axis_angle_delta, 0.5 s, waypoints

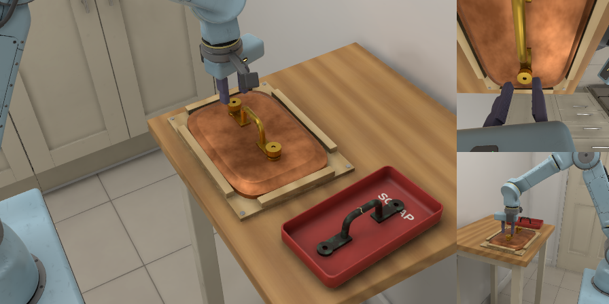R 538 43 74, 0 0 -100, -97 -24 0, 33. Camera 198 -744 709, 29 69 -67, 89 -45 -8

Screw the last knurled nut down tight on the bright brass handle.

position: 1.0 -1.2 -0.4; rotation: 0.00 0.00 1.00 54.7; gripper: 3.2
